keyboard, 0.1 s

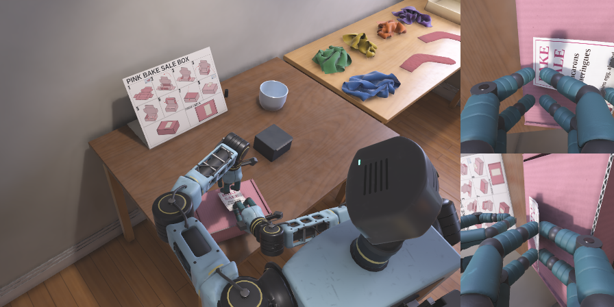R 100 971 663, -33 50 81, 19 87 -46, 0, tips 18 -4 130, 19 8 130, -19 7 130, -19 -5 130. L 52 958 740, -5 99 13, 37 14 -92, 4, tips 18 10 131, 19 -10 131, -19 -10 131, -19 10 131. Base. Camera 1093, 5 73 68, 100 -7 0

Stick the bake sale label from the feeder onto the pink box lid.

R> f1 k1 L> d3 f7 w1
